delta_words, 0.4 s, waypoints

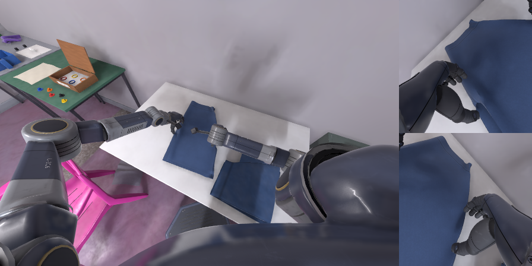R 82 639 394, 0 100 1, 23 -1 97, 71, tips 15 4 125, 21 90 125, 3 90 125, -13 91 121, -28 92 108. L -130 639 473, 0 100 2, -46 1 -89, 72, tips 15 -3 124, 21 -90 125, 4 -90 125, -13 -91 122, -28 -92 108. Base. Head -15 56. Camera 1480, 0 83 56, 100 0 0

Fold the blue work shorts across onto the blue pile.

R down 26 ccw 1 open 1t500500500i500500500m500500500r500500500l500499500 L right 14 down 26 near 5 cw 1 open 1t500500500i500500500m500500500r500500500l500500500
